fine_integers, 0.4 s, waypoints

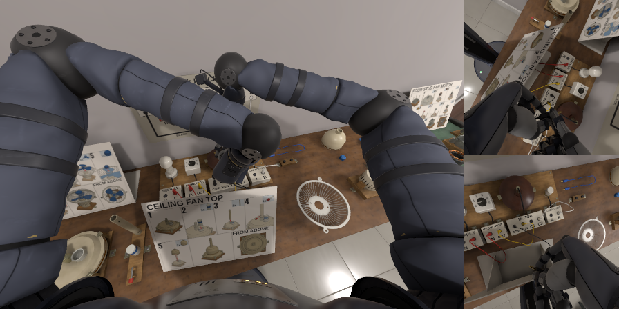R 430 36 358, -56 39 -74, 53 -51 -67, 0, tips 16 37 125, 19 59 126, 7 45 62, -10 43 56, -22 42 51. L 411 27 355, 81 7 -58, 56 -38 73, 1, tips 15 -35 124, 16 -59 125, 7 -44 74, -10 -40 66, -21 -39 59. Base. Head 0 50. Camera 127 1 712, 64 0 -77, 0 -100 0
42970,3550,35806,-22428,-10111,4929,0,1621,3719,12491,1853,5882,12644,657,4494,6225,-1009,4325,5558,-2197,4170,5054,41052,2747,35524,20145,13984,10937,137,1509,-3491,12429,1578,-5873,12524,656,-4383,7412,-952,-3981,6588,-2107,-3878,5943,0,0,0,13,8710

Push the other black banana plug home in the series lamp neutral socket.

42967,3526,35810,-22426,-10107,4929,0,1899,5527,11863,1947,3896,11847,655,4501,6226,-1022,4351,5546,-2156,4171,5048,41067,2703,35516,20146,13986,10940,0,1705,-4993,11857,1878,-4088,11886,661,-4393,6864,-949,-3980,6165,-1999,-3878,5589,8,0,-3,9,8697
